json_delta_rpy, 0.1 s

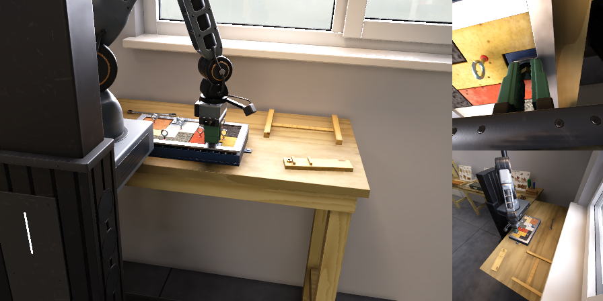R 235 -250 63, 0 1 -100, -100 3 0, 12. Base. Camera -794 -442 497, 90 13 -41, 17 -99 4

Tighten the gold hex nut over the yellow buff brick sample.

{"arm": {"position": {"x": 0.2, "y": -0.5, "z": 0.0}, "rotation": {"roll": 0.1, "pitch": 0.0, "yaw": -12.4}, "grip": 0.00}}
